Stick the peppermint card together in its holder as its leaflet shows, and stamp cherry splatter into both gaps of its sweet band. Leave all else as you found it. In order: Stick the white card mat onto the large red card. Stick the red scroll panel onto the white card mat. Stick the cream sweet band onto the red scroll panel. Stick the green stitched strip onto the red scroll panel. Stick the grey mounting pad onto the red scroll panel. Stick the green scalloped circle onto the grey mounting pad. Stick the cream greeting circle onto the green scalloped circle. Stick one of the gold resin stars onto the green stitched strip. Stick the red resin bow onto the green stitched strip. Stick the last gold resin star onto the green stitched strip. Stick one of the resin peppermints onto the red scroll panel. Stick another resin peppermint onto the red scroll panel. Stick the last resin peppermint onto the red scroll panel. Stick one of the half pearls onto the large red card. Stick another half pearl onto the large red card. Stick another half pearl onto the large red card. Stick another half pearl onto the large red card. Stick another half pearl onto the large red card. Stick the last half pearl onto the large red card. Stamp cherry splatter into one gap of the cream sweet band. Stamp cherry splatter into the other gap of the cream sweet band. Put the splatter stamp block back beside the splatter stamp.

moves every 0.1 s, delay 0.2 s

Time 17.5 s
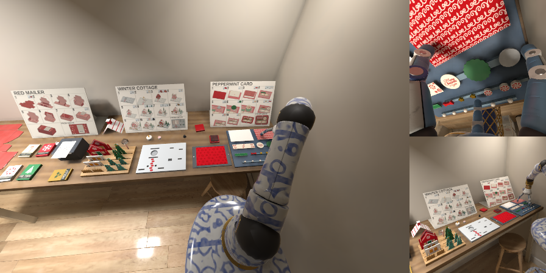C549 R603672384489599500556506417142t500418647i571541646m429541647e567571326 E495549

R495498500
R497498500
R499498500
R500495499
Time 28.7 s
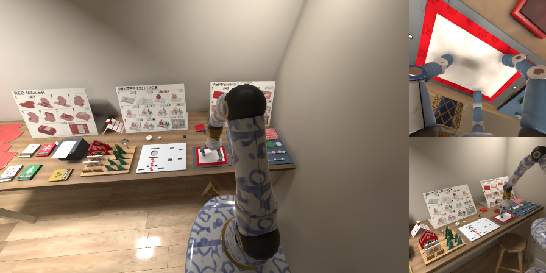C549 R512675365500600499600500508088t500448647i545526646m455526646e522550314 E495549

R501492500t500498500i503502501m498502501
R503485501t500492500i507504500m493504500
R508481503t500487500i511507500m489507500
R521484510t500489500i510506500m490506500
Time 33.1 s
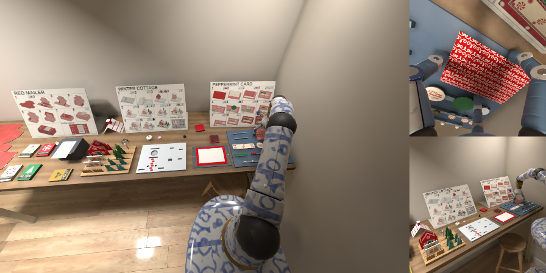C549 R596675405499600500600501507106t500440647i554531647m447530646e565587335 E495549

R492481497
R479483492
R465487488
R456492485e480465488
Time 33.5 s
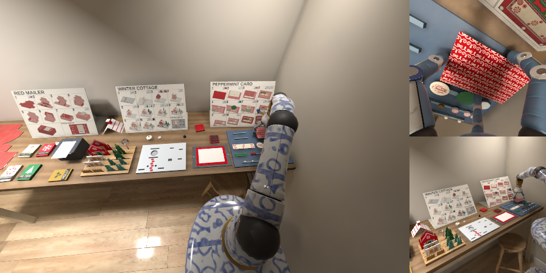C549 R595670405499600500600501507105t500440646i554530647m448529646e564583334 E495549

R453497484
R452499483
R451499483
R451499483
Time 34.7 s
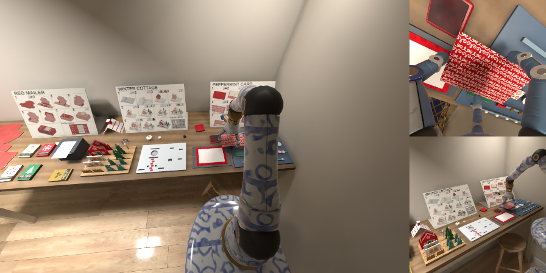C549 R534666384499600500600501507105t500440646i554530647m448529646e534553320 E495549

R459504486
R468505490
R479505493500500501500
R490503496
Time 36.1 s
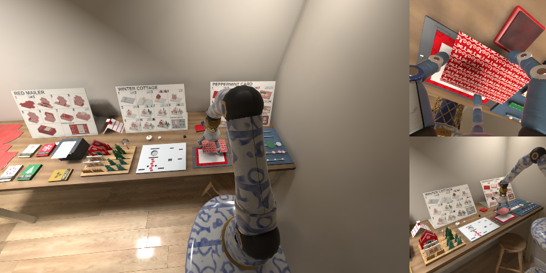C549 R509669375499600500600501507105t500440646i554530647m448529646e522551316 E495549

R496502492
R492505483e499496494
R490508477
R490510476
R493510483500500499500
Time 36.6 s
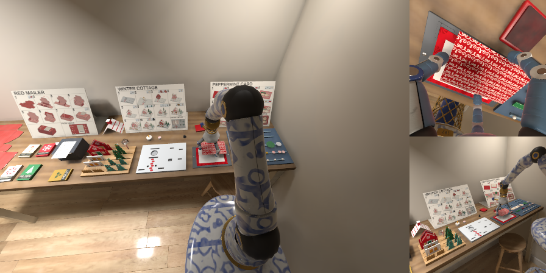C549 R507670371499600500600501508105t500440646i554530647m448529646e521550315 E495549

R497509492i496499500m504499500
R499505498t500501500i499500500m501500500
Rt500499500i501500500m499500500
Rt500498500i501500500m499500500
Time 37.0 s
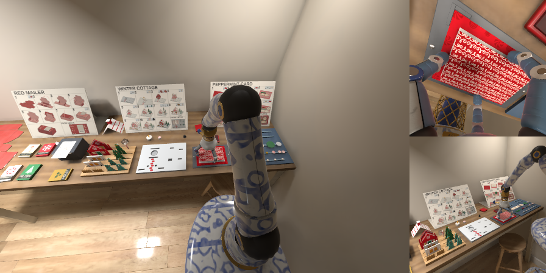C549 R504674364500600500600500508105t500440646i554530647m448530646e519550313 E495549

R500500500t500497500i502501500m498501500
Rt500497500
Rt500496500i504503500m495503500
Rt500496500i502502500m496503500
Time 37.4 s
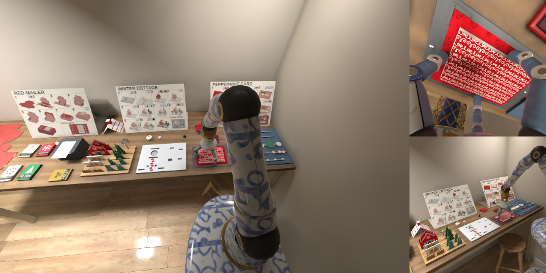C549 R504675364500600500600500508109t500438646i555531646m446530646e519550313 E495549

hold
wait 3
R500499500
R500496500
R500493500t500506500i497499500m503499500
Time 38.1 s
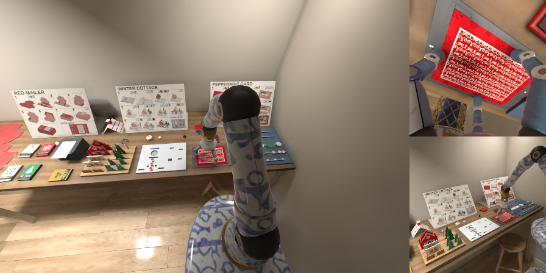C549 R504675364500600500600500508117t500434647i558533647m442533646e519550313 E495549

R502494500t500511500i492496500m508496500
R504498500t500513500i489494500m511494500
R506500500t500508500i489494500m511494500
R508500501t500504500i496497500m505497500
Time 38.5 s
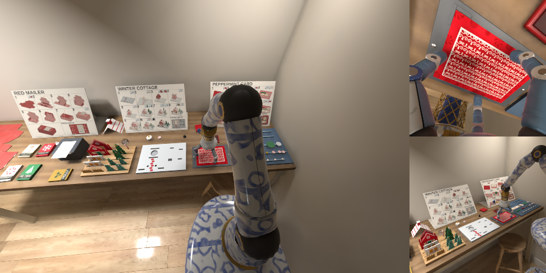C549 R504672364500600500600500508109t500439647i555532647m445532646e519549312 E495549

R509500501t500502500i496497500m505497500
R509500501t500497500i499499500m501499500
R509500501t500497500i493496500m506496500
R508500500t500500499i498499500m502499500
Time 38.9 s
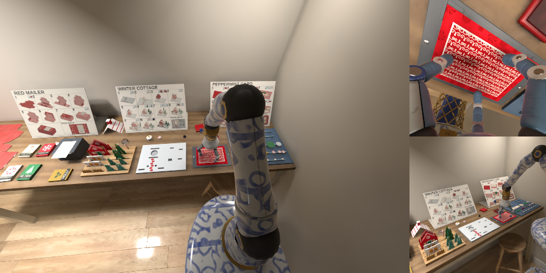C549 R507673364500600500600500508089t500447647i546526647m455526646e521549312 E495549

R506500500t500505500
R505499500t500501500i500501500
Rt500503501i496498500m504498500
Rt500502500i501501500m499500500
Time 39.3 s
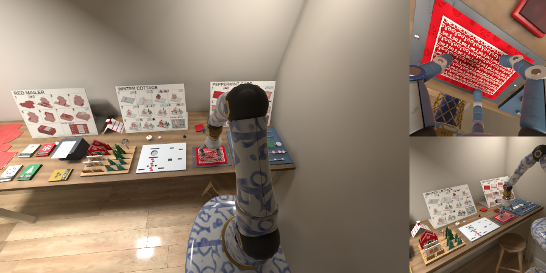C549 R511673364499600500600501508084t500447646i542524647m458524646e522548313 E495549

hold
hold
R500502501
R500505501
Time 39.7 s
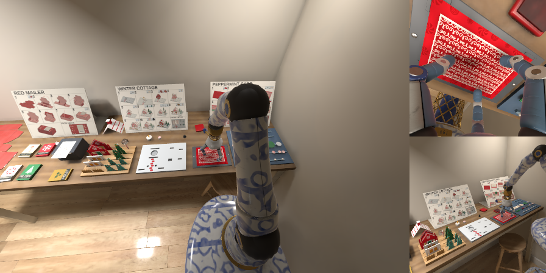C549 R512673364500600500600500508082t500450646i542525647m458524646e523548312 E495549

R500505500
R500504500
R500503500
R500504500
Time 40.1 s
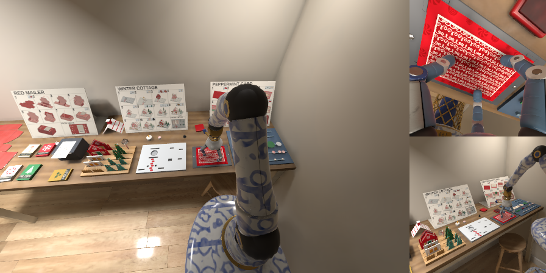C549 R512674365500600500600500508083t500450646i543525646m457524646e523549313 E495549

hold
Rm500501501
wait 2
R500498500i500500501
R500493500t500503500i498498501m503499501
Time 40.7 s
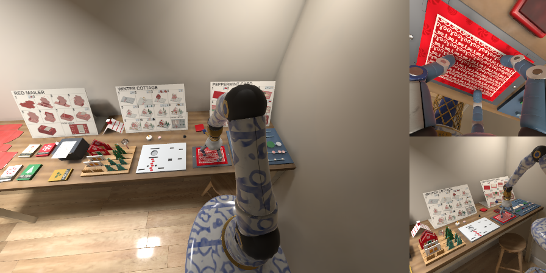C549 R512674365500600500600500508083t500450646i543525646m457524646e522549314 E495549

R503486500500500502500t500508497i492495497m508496496
R509482502t500512492i490494492m510494492
R522485508500500503500t500512490i490494489m510494489
R535489512500500503500t500511491i493496493m506496494
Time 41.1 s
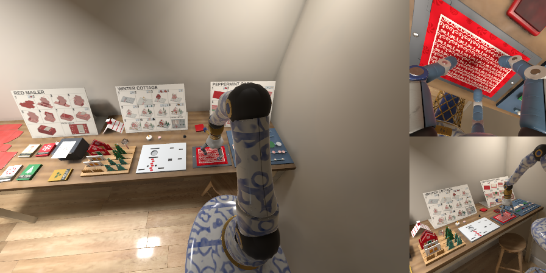C549 R512670365499600500600501508071t500456645i538522645m463522644e523548312 E495549

R544494515500500503500t500513496i488493497m512493497
R547498516499500503500t500496503i499500498m501499498
R549501516499500503500t500496500i499500496m501499496
R548503516500500503500t500496498
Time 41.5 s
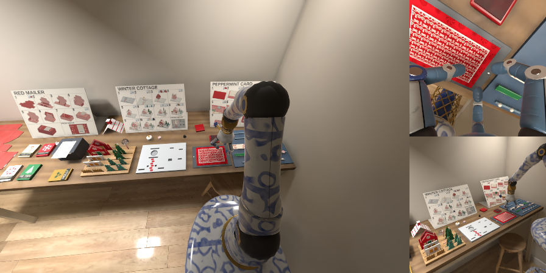C549 R528666370494600500600506508043t500472635i526515637m474515637e532547312 E495549

R544505515500500502500t500502495e528512511
R540509513500500502500t500504498i497498498m504498498
R530511509500500502500t500509497i488493493m512493493
R519510506500500502500t500501500i500499500m500501500
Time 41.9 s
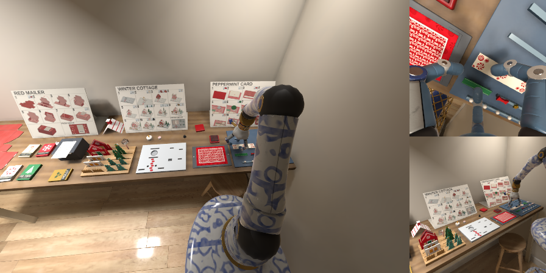C549 R548668377490599499599510508047t500468633i527516633m474515633e544551317 E495549

R509506503t500498500i504502502m495503502
R503502501501500500500
R500500500
hold
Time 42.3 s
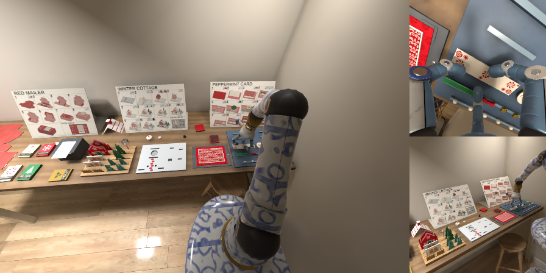C549 R555672379487599498599513508042t500470633i525514632m475515632e551556320 E495549

hold
R500504499
R500508499
R500510499
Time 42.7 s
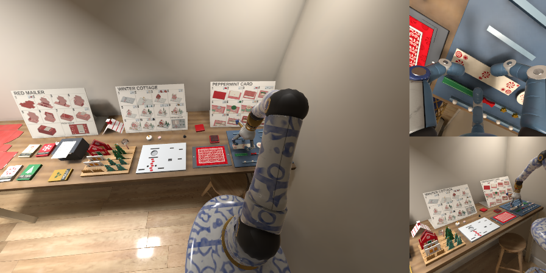C549 R555672379487599499599513508046t500469633i526515633m473516632e551556320 E495549

R500508500t500501500i498499500m502499500
R500505500t500504500i496498500m504497500
Rt500503500i496498500
R500501500t500504500i496498500m504498500
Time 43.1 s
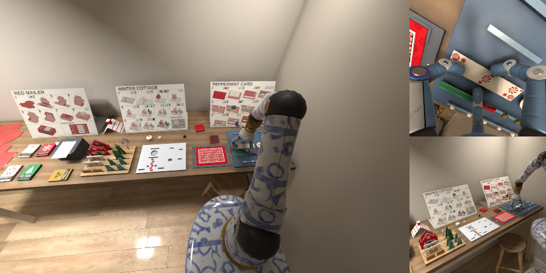C549 R555675379487599499599513508044t500470633i526515633m474515633e551558321 E495549

Rt500502499i498499499m501500499
Rt500502499i498499498m502499499
hold
Rt500501500i497499499
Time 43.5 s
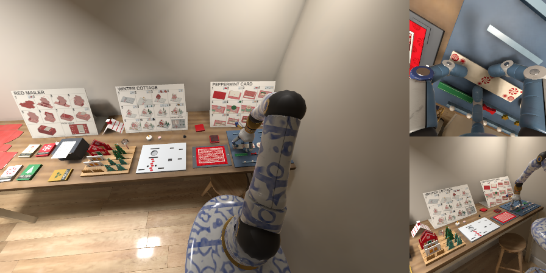C549 R555676379487599499599513508037t500474632i523513633m477513632e551558322 E495549

Rt500501500i497499499
hold
hold
R499495499
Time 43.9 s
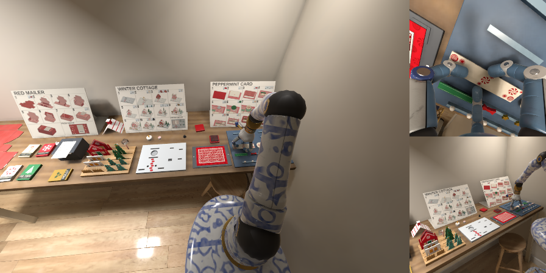C549 R555676379487599499599513508036t500475632i523513632m477512632e551558322 E495549

R497490498
R489487495
R479486492
R467489486
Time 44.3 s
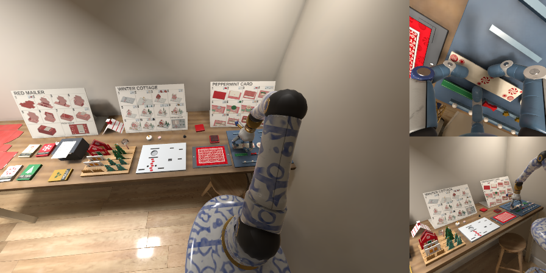C549 R554673379488599499599513508036t500475632i523512632m476512632e551557321 E495549

R458494482
R453497480
R452499479
R451501479
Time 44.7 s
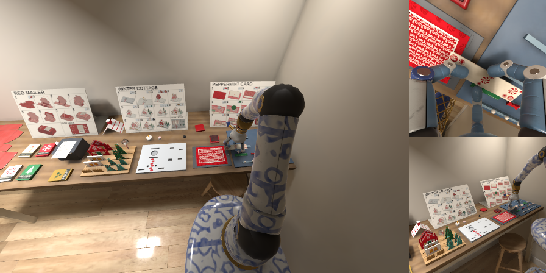C549 R538669372488599499599512508036t500475632i523512632m476512632e544550316 E495549

R452502479
R455505480
R459508483
R469510487
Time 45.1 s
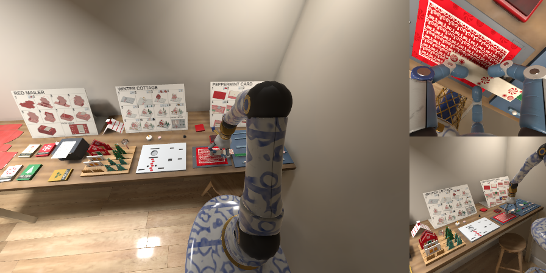C549 R517670363488599499599512508036t500475632i523512632m476512632e533546311 E495549

R481510491
R491506496500500501500
hold
hold
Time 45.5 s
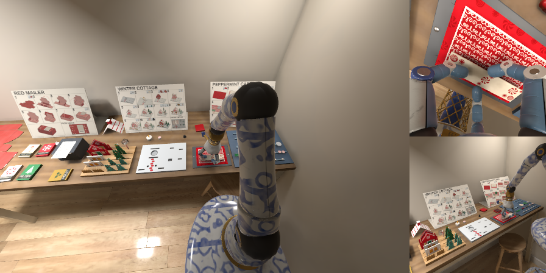C549 R506674358488599499599512508036t500475632i523512632m476512632e526547311 E495549

hold
R501502501500501500500
R501503501
R501503501499501500500
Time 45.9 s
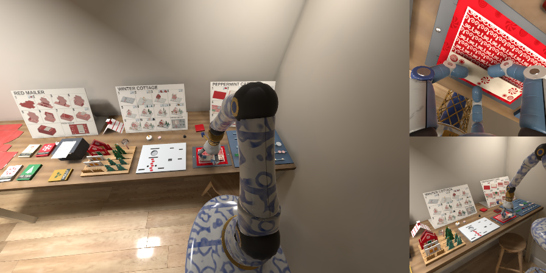C549 R506675358487599499599513508036t500475632i523512632m476512632e526547312 E495549

R500503500
R500503500501500496500
R499503500501500493500
R499502500501500491500
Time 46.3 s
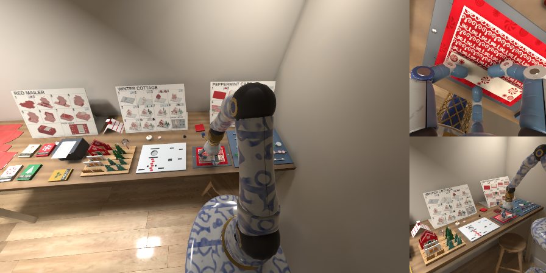C549 R506676358488599498599512506036t500475632i523512632m476512632e526548313 E495549

R499502500501500491500
R499502499500500494500
R500502500
R501502500
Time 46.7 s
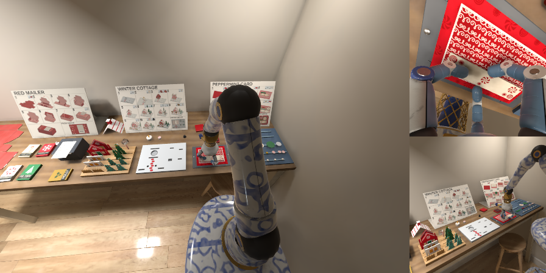C549 R506677358500600500600500506036t500475632i523512632m476512632e518549312 E495549

R501502500
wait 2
Rt500499501i499500500m502500500
R501502500t500497501i501502500m499502500
Rt500495501i503503500m498503500
hold
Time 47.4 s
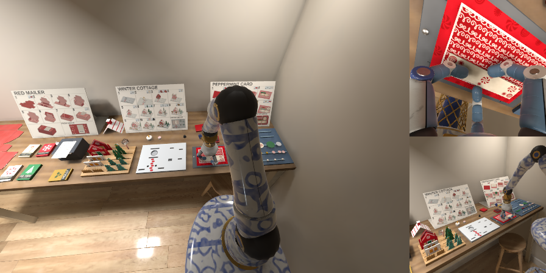C549 R506678358501600499600499506036t500475631i523512632m476512632e517549312 E495549

Rt500495502m498501500
Rt500495502
R501502500t500494503
hold
R502502500t500495504
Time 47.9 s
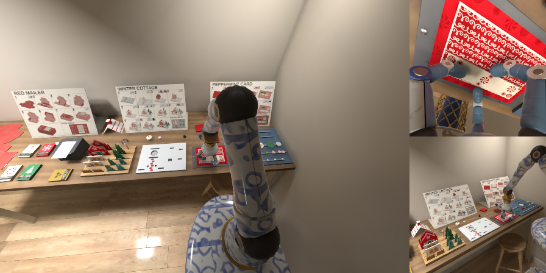C549 R506678358501600499600499506042t500472631i526515632m474515632e517549312 E495549

Rt500495504
hold
Rt500496504
R501499499
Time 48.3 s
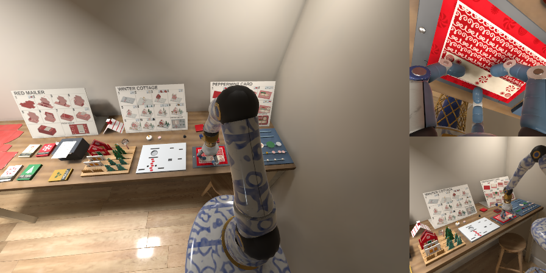C549 R507678358501600499600499506044t500470631i526515632m474515632e517549312 E495549

R501496499
R500497500
R499499500t500500501
Rt500503498
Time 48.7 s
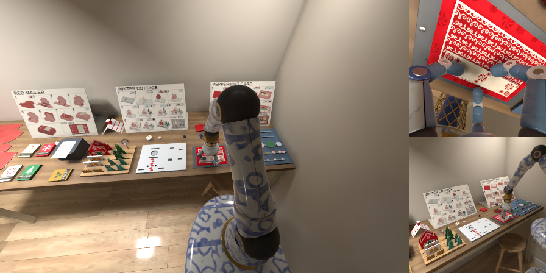C549 R507677358501600499600499506046t500467634i526515632m474515632e518548311 E495549

hold
Rt500503498i498499501m502499500
R501500500t500507499i493496501m507496500
R502500500t500510499i490494500m510494500
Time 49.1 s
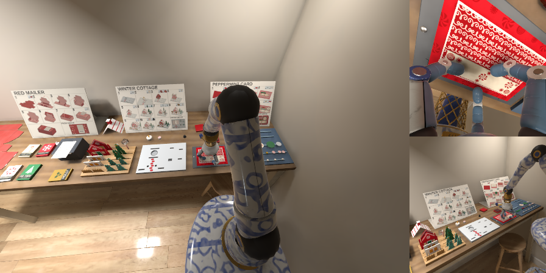C549 R507677358501600499600499506045t500469634i526515632m474515632e517548311 E495549

R502499500t500511500i489494500m510494500
R502499500500500501500t500510500i495497500m505498500
R502500500t500507500i495497500m505498500
R502500500t500498499i496498498m504498498
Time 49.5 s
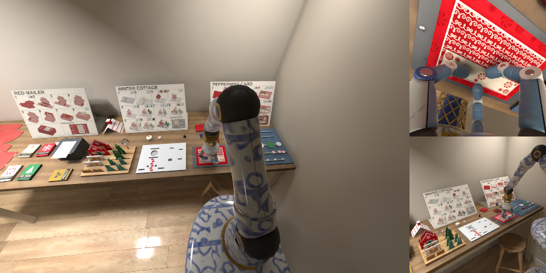C549 R507677358501600499600499506025t500479633i517510633m483510633e518548311 E495549

R502500500t500504495i487493492m512492492
R503500500t500500499i498499499m501499499
R503500500500500501500t500507497i493496495m507496496
R502500500t500499503i505503504m496503504
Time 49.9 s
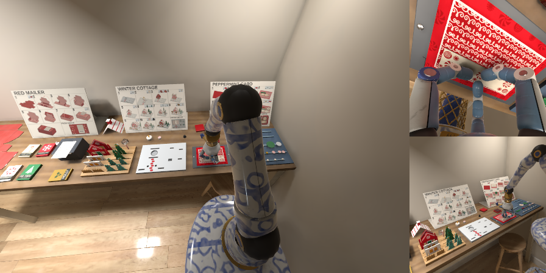C549 R508677358500600499600500506011t500483631i510506631m490506630e519548311 E495549

R501502500t500500501i500500501m501500501
R500504500t500498502i505503503m496503503
R500505501t500500501
R500504500
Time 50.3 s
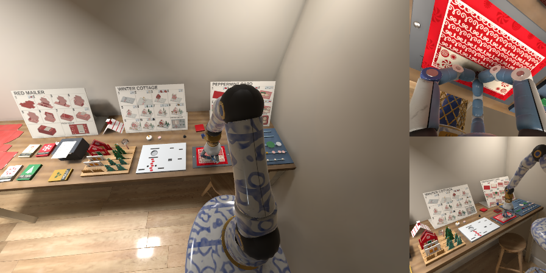C549 R509677358499600499600501506008t500486632i509505631m491505631e520548312 E495549

hold
Ri502501502m498501502
Rt500499502m497501502
hold
R501502500i502501502m497501502
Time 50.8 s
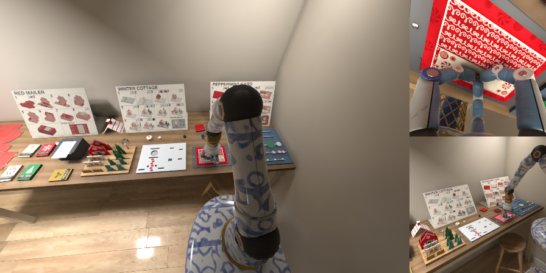C549 R509678358499600499600501506010t500487632i511507631m489507631e519549313 E495549

R501498500i503501503m497501503
R501493500t500495502i506503503m494502503e505496496
R504486500500500501500t500491501i508504501m492504501
R511481501500500503500t500493500i506503499m494503499
R527483504500499503500t500496499i503502499m497502499
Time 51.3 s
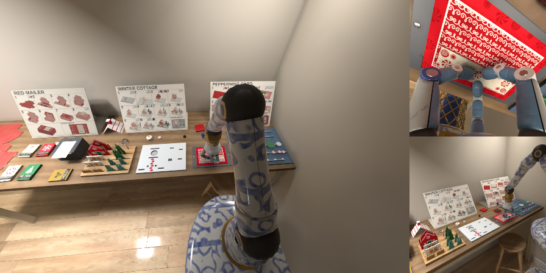C549 R509676358499600499600501506018t500483634i515509634m485508634e520548312 E495549

R543489507500499504500i501501499
R553495507499500504500
R555499507499500504500
R553502507499499504500
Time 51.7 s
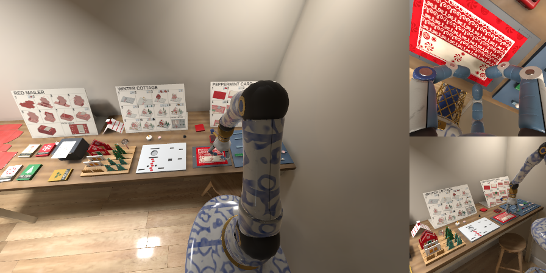C549 R523670360494600499600506507028t500478633i519511633m481511633e530544309 E495549

R549503507500500504500
R539504505500500503500
R526505503500500502500
R513504501500500501500
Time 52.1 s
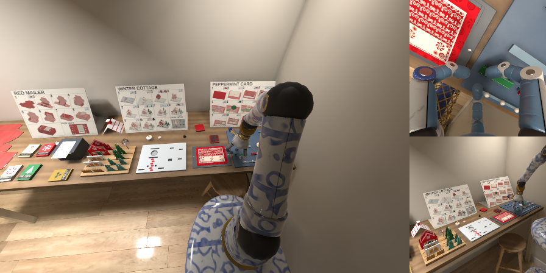C549 R545670363487599499599513507029t500478633i519511633m481511633e544547311 E495549

R504501501
hold
hold
R500504500
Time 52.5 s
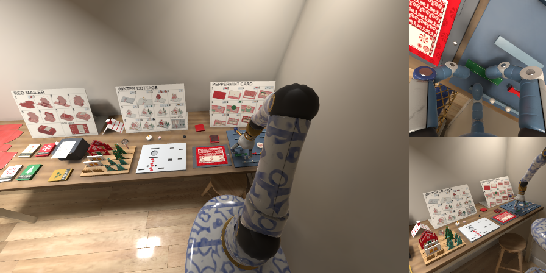C549 R550672364486599498599514508029t500478633i519511633m481511633e548548312 E495549

R500508500
R500509500
R500508500t500503500i498499500m503499500
R500505500501500500500t500506500i496497500m505498500
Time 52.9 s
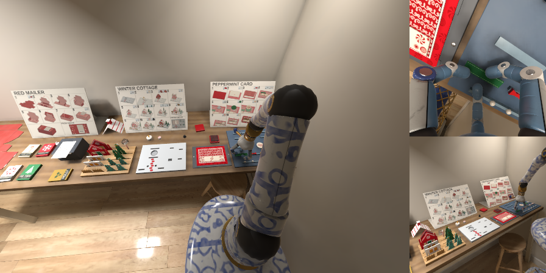C549 R550674364486599498599514508029t500478633i519511633m481511633e549549313 E495549

R500503500m505497500
Rt500504500i496497500m505497499
Rt500500499i498499499m502499498
Rt500500499i497499498m503499498
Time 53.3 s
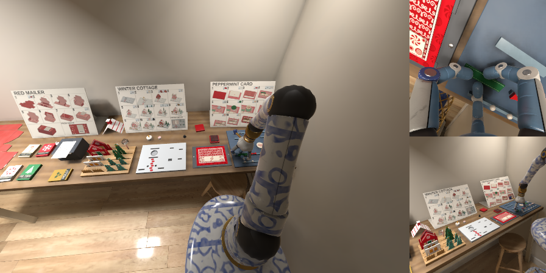C549 R550676364486599499599514508019t500483633i516509633m485508633e549550314 E495549

hold
hold
hold
R499495500
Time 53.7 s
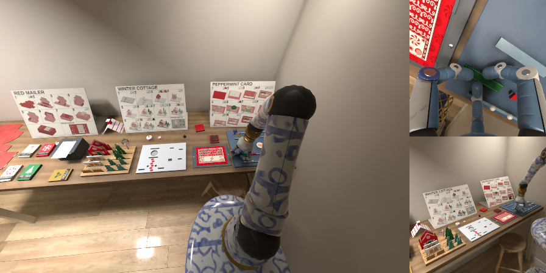C549 R550676364486599499599514508018t500484632i516508633m486507632e549550314 E495549

R497491500
R490487500
R480486500
R467489500
